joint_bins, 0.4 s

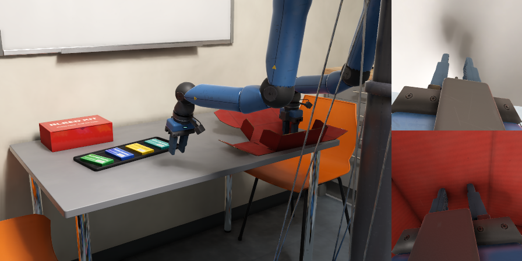R joints 3 8 72 0 -81 -91, 474 -238 745, 0 0 -100, 100 -5 0, 39. L joints 21 -1 91 7 -73 -23, 471 340 796, 31 -1 -95, 0 -100 1, 30. Torso joints 746. Base. Camera -744 1088 1265, 79 -54 -27, -57 -83 0

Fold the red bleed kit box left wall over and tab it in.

114 129 126 127 129 142 106 129 128 127 128 128 127 81 128 128 128 128
